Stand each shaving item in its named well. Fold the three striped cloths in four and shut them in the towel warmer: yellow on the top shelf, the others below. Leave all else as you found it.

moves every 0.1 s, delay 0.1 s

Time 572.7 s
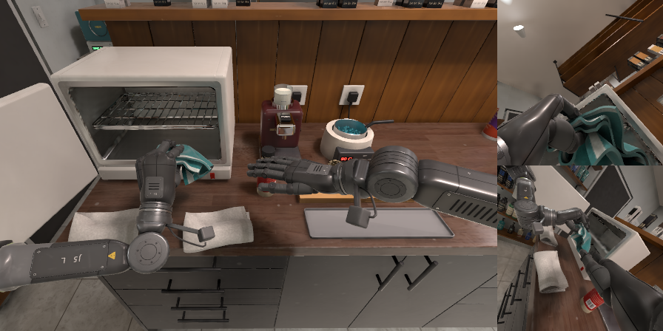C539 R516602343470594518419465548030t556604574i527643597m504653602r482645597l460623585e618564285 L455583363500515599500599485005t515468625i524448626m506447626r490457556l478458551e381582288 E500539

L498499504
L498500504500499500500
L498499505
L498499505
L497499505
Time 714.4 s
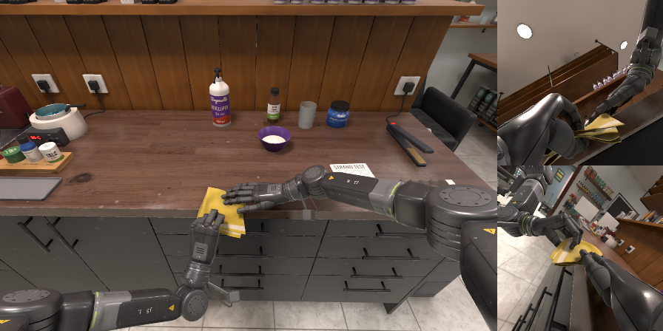C539 R500648370464593505407464512030t556604574i527644597m504654601r482645597l460623585e580578311 L477636360524512596497599488000t510476624i519465605m505463602r490457556l478458551e403613285 E500539

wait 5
Ri500499500
Lt499505500
Lt501490500
Lt502485500
Lt502486499
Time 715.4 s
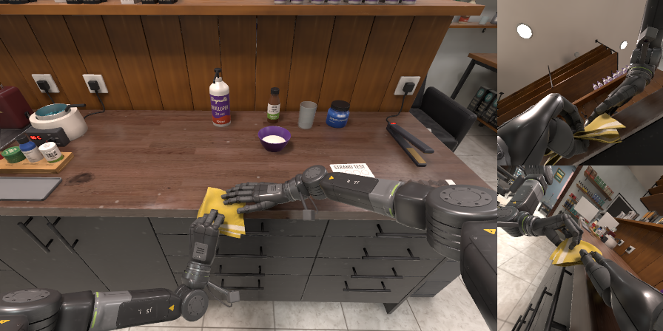C539 R500647370464593505408464512030t556604574i527643597m504654602r482645597l460623585e580579311 L477636360524512596497599488000t510476624i520466604m505464602r490457556l478458551e403613285 E500539

Ri500500501
hold
hold
Lt502489499
hold
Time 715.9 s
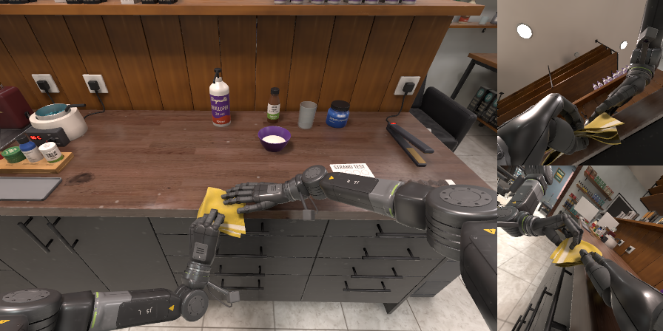C539 R500647370464593505408464512030t556604574i527643597m504654602r482645597l460623585e580579311 L477636360524512596497599488000t509475626i520464605m505462602r490457556l478458551e403613285 E500539

Lt503487498
Rm500496504
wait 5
R501496499i499500500
R501492499
R501486500i500500499m500497503
R502481500i501500500m500499501
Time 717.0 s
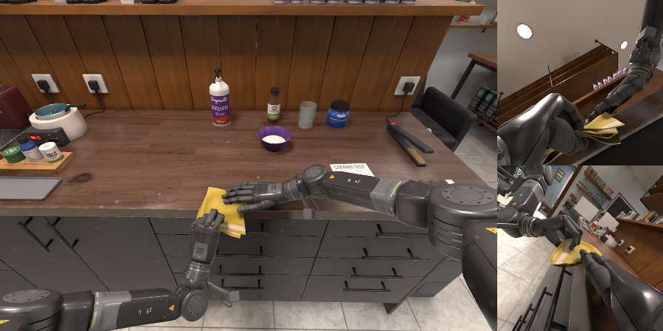C539 R500646369465593504407464512029t556604574i526643597m504651604r482644597l460623585e580577311 L477636360524512596497599488000t509475626i520464605m505462602r490457556l478458551e403613285 E500539

R502478500500501499500m500502498
R503476499m500503497
R505476498499502500500m500503497
R509478498500502500500
R512480497500503500500
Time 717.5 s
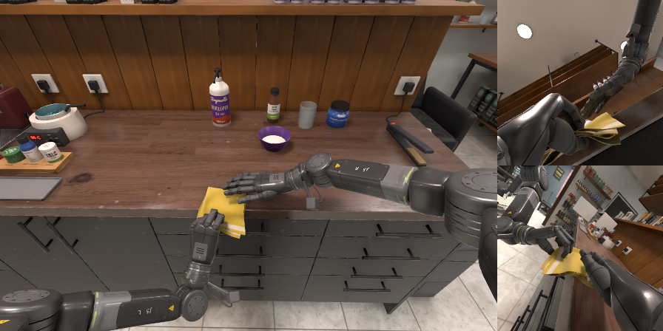C539 R501636369466594505407465514029t556604574i527643597m504653603r482644597l460623585e584570311 L477636360524512596497599488000t509475626i520464605m505462602r490457556l478458551e403613285 E500539

R515482496500504500500
R517483495500504500500 L500495500
R518484495500504500500 L500490500
R518484495500504500500 L499485502
R518484495500505500500 L498483504501499499500e495492505
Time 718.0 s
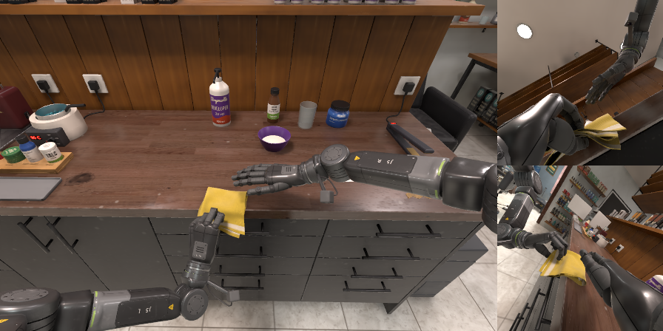C539 R509628368466594507408465520030t556604574i527643597m504653602r482644597l460623585e593562307 L477634360524512596497599488000t509475626i520464605m505462602r490457556l478458551e403612285 E500539

R517485495500505500500 L497480507501498499500
R516485495500504500500 L496480508501498500500
R516483494500505500500 L494477513501497500500t506475495
R514483493500505500500 L495480512501497500500t504483497
R509481489500505500500 L494479511501497500500t503486498
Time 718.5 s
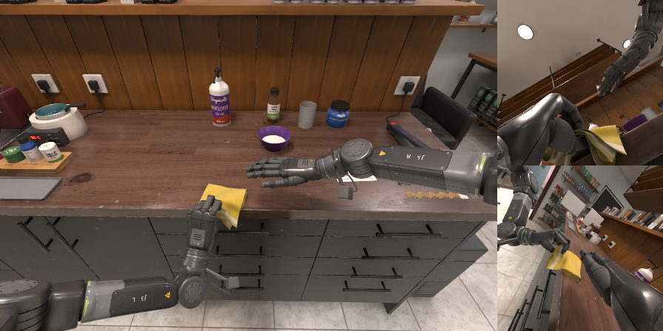C539 R517620366467594510410465527030t556604574i527643597m504653602r482644597l460623585e602556302 L475625364521511597498599489000t509475626i520464605m505462602r490457556l478458551e400608288 E500539

R504480487500505500500 L493480509501497500500t503488498
R500480485500504500500 L490480506501497499500
R498481485500504500500 L487480503t503488498
R497481485499505499500 L485481501501498500500e487488500
R497481485500505499500 L484482500501498500500
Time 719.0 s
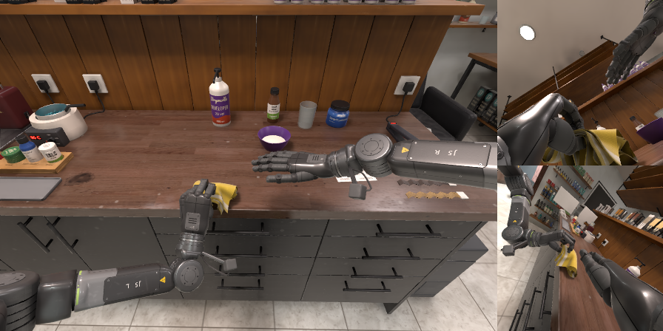C539 R520611360467594513413465535030t556604574i527643597m504653602r482644597l460623585e607546296 L470615369516510598499600490000t509475626i520464605m505462602r490457556l478458551e396604288 E500539

R496480484500504500500 L484482499501498500500
R497481484500504500500 L484482498500498500500
R497481484500505500500 L484481498501498500500
R497481485500505500500 L484482498501498500500
R497483487500504500500 L484482498
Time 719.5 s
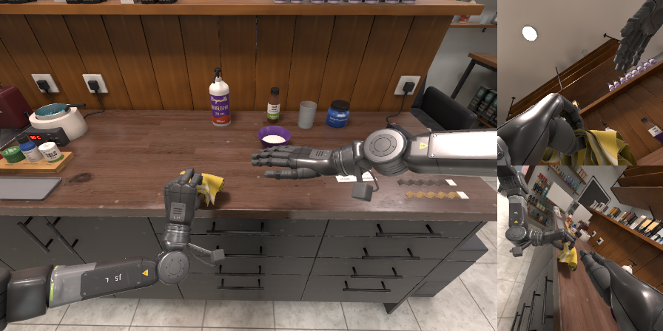C539 R519601353469594516416465542030t556604574i527643597m504653602r482644597l460623585e608533291 L462606369513509599499600491000t509475626i520464605m505462602r490457556l478458551e390599287 E500539

R498486489500503500500 L484482498501498499500
R499490492 L484482498
R499493494500501500500 L484482498500498500500
R499496496 L485481499500498500500e488486496
R500498498 L485482499501498500500
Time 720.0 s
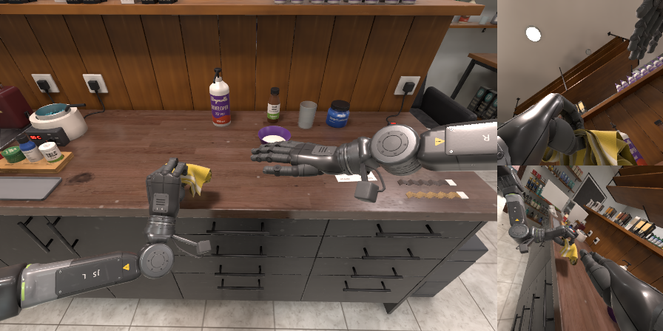C539 R518595348470594517419465546030t556604574i527643597m504653602r482644597l460623585e607525287 L454597368510508599500600492000t509475626i520464605m505462602r490457556l478458551e383594283 E500539

L484482498501498500500
L484482498501498500500
L485481498501498500500
L485481498
L485482498500498500500
